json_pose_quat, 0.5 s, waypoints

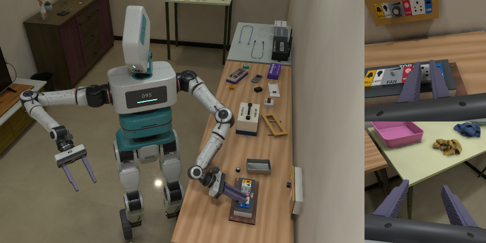R 475 -349 236, 79 29 -54, 35 -94 0, 70. L 616 332 72, 44 78 -45, 87 -48 3, 18. Base. Camera 1629 -242 1339, -78 22 -59, 28 96 -2
{"right": {"position": [0.475, -0.349, 0.236], "rotation": [0.084, -0.863, -0.156, -0.473], "gripper": 0.070}, "left": {"position": [0.616, 0.332, 0.072], "rotation": [0.257, -0.729, -0.438, -0.459], "gripper": 0.018}, "base": [0.000, 0.000, 0.000]}

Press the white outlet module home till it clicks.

{"right": {"position": [0.476, -0.348, 0.235], "rotation": [0.084, -0.864, -0.156, -0.472]}, "left": {"position": [0.614, 0.335, 0.076], "rotation": [0.251, -0.735, -0.440, -0.451]}}
